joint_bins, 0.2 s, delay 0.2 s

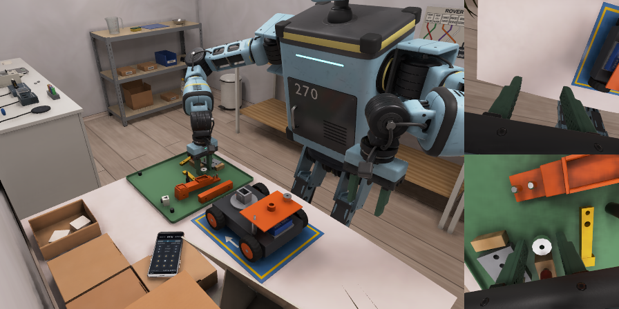R joints 77 62 -99 115 -116 67 -31, 354 -306 819, 1 0 -100, 100 1 1, 41. L joints 105 72 -88 125 92 -93 53, 364 336 1052, 0 1 -100, 2 -100 -1, 55. Torso joints 496. Base. Camera 945 579 1517, -55 -66 -51, -76 65 -2

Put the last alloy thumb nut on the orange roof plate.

128 128 128 128 128 128 128 1 128 128 128 128 128 128 128 126 128 128 128 128
